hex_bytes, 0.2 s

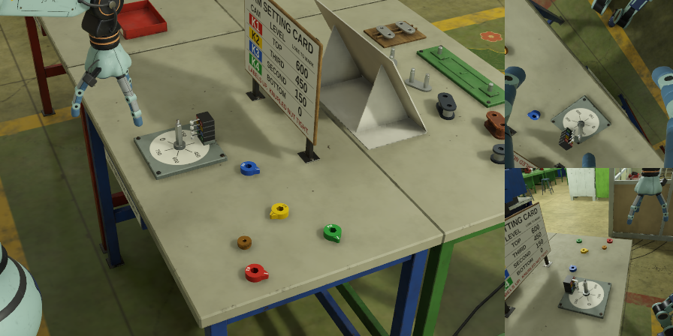R -297 874 1351, 0 100 0, -72 0 70, 142, tips 0 -82 147, 71 41 147, -71 41 147. Base. Camera 1194, 0 61 79, 100 0 0

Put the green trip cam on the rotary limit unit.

800800800800800800000800800800800800800800800800A466847A2
